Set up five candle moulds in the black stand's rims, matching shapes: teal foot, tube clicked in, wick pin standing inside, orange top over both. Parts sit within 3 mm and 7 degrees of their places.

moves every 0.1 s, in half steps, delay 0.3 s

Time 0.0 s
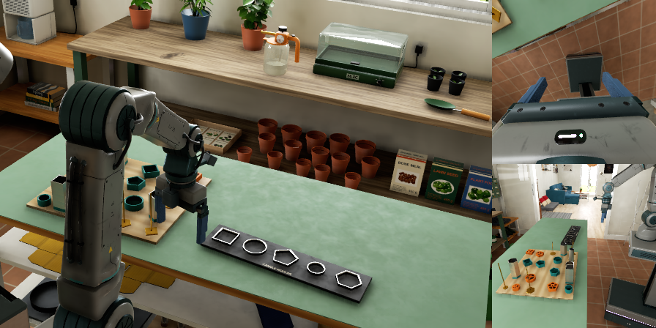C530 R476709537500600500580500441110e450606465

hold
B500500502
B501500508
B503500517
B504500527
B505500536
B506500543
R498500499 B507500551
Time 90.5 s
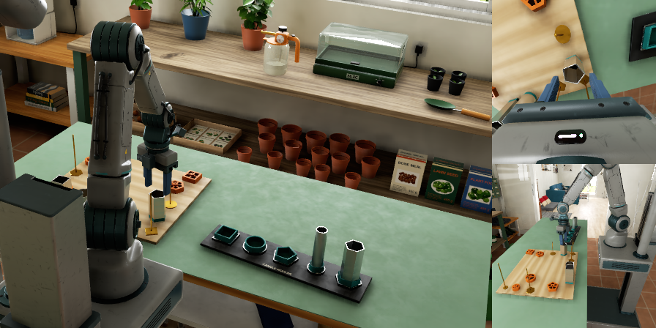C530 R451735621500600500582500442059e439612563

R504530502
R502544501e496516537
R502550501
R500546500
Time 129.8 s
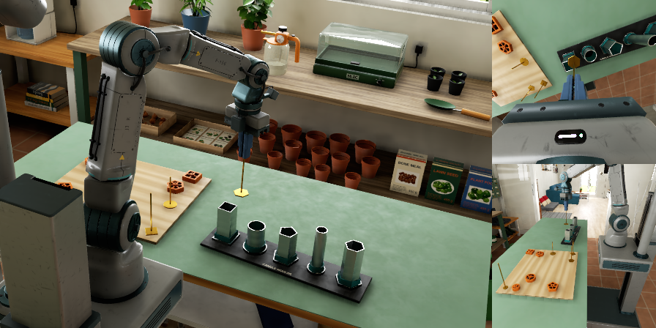C530 R516694601499600500576501435003e450608551

R604488441500506500500
R603488443499506497500
R603488443499508497500
R601490442501508498500
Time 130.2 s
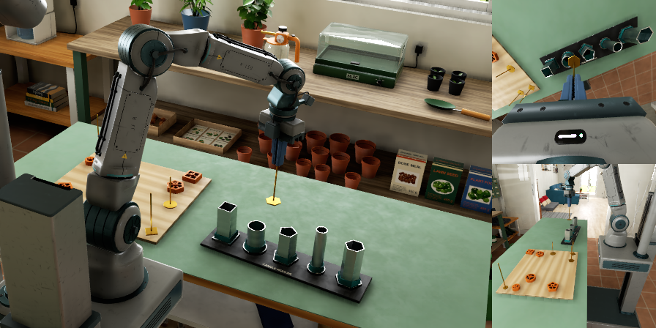C530 R537692589499600500573501432003e460612558

R602490440500506500500
R602490440500506500500
R601498444500506500500
R593510447501506498500
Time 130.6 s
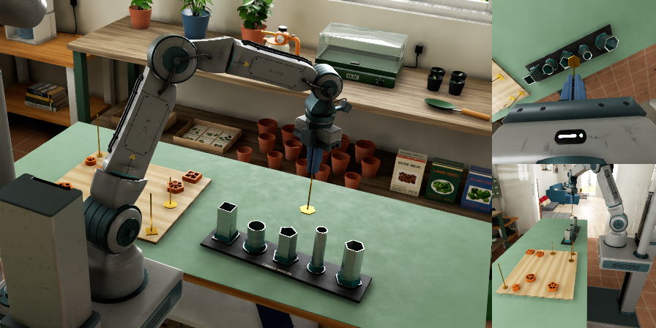C530 R558690577500600500569500428003e475619562

R574530457e566546501
R551544471499504497500
R527548487
R510542496
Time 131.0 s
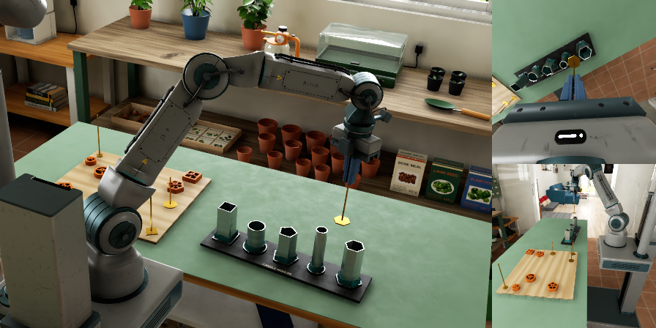C530 R578690566500600500567500425003e491629561

R501524498
hold
hold
hold
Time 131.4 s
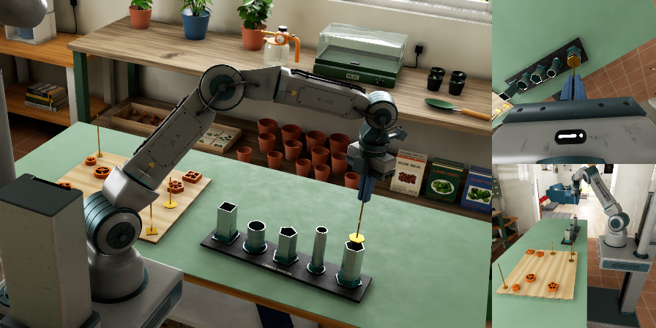C530 R583699563500600500566499425003e495632563

R500500500
R498504499502500501500
R497508497
R497510497
R498510499
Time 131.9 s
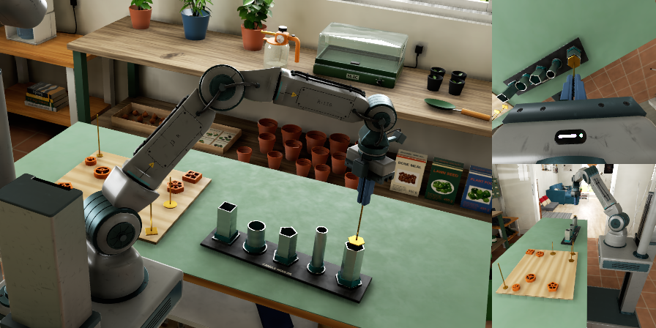C530 R583700563500600500566499425003e495632562

R499510502
R500510500
R500510500
R498510499
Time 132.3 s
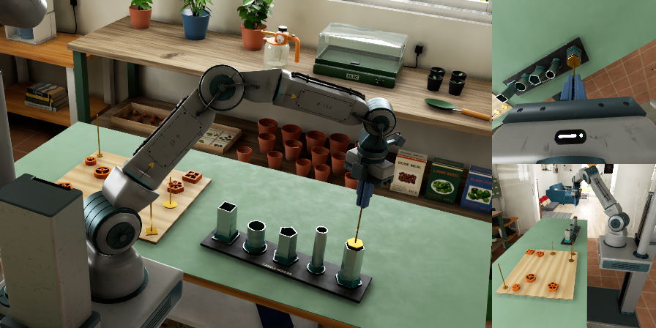C530 R582702562500600500566500425003e495632562

hold
R500502500
hold
hold
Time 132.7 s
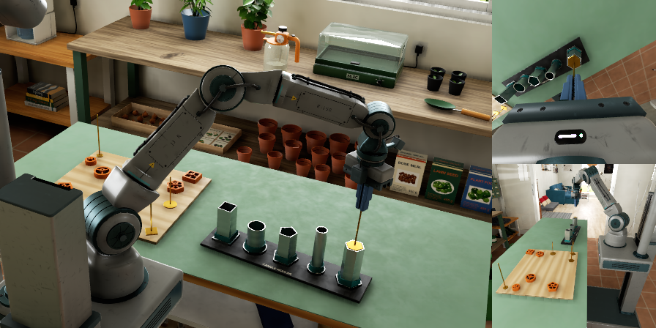C530 R582704562500600500566500425003e495632563

R500520500
R500540500501500498500
R499560502
R499566502
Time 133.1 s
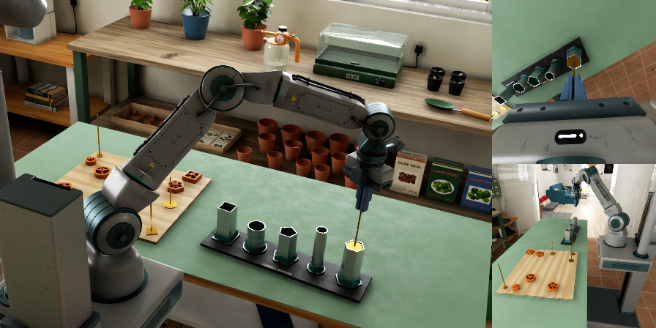C530 R582705562500600500566500425003e495632563

R500572500
R500570500
R500564500
R500550500
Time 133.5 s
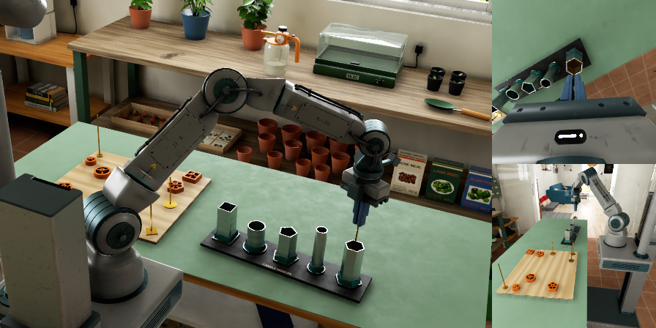C530 R582718563501600501566500425003e498635564

R500534500
R500518500
R498506499
hold
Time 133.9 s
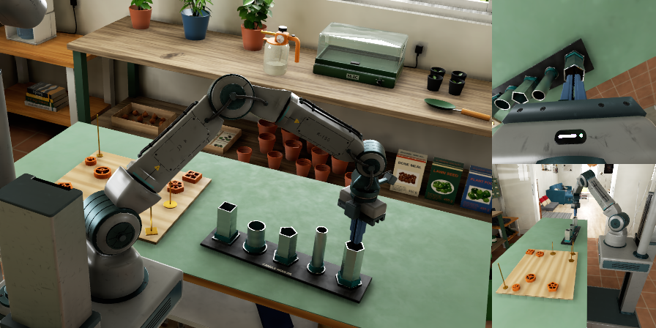C530 R583729563501600501566500425003e500639566

R500500500
hold
R500500500500500500511
hold
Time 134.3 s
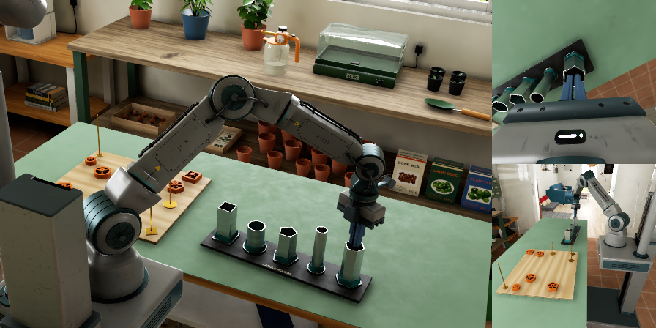C530 R582730563501600501566500425003e500639566

hold
hold
R500480500
R499460502
R494438504e478480500
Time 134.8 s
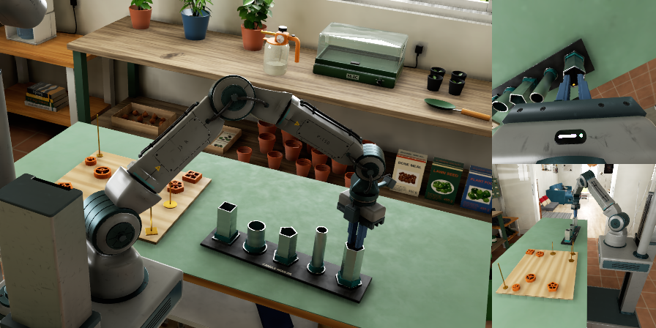C530 R582730563501600501566500425014e500639566

R485430511500498500508e471474503
R465434529501494498500
R443448544501490498500
R424470560503488499500
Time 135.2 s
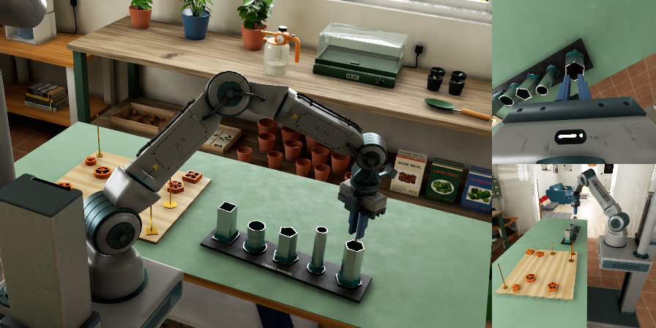C530 R581720564501600501566500425022e496635565

R414484569503486499500
R409494571503486497500
R408496573503486497500
R409496571503486499500
